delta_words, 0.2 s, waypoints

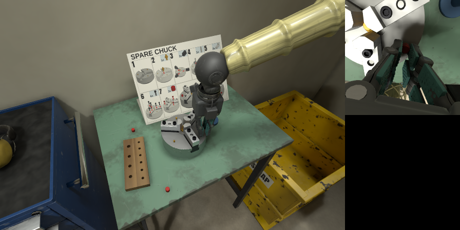R 89 476 402, -1 100 1, 98 1 18, 13. Camera 582, -3 71 70, 100 4 0

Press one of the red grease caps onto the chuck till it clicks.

R down 8 tipaway 0 close 13
